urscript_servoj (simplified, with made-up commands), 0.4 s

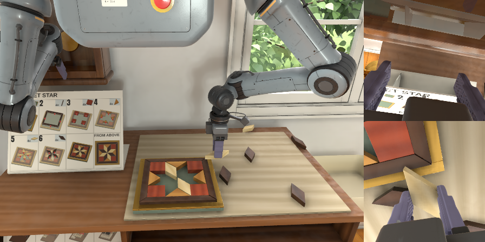R joints -22 46 -30 122 -62 -63 21, 158 -237 78, 0 0 -100, 100 -5 0, 37. L joints -18 14 8 144 83 -105 -77, 336 381 323, 56 0 -83, 0 -100 0, 94. Torso joints 566. Base. Camera -678 -65 595, 90 -5 -42, -5 -100 0
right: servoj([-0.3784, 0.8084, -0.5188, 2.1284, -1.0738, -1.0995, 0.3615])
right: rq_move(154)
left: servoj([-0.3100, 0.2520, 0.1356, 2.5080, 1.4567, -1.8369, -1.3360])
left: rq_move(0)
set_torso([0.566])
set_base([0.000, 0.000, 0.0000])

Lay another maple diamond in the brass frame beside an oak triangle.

right: servoj([-0.2878, 0.7747, -0.9426, 2.1589, -0.6543, -1.3011, 0.2035])
right: rq_move(175)
left: servoj([-0.3088, 0.2514, 0.1344, 2.5074, 1.4568, -1.8364, -1.3356])
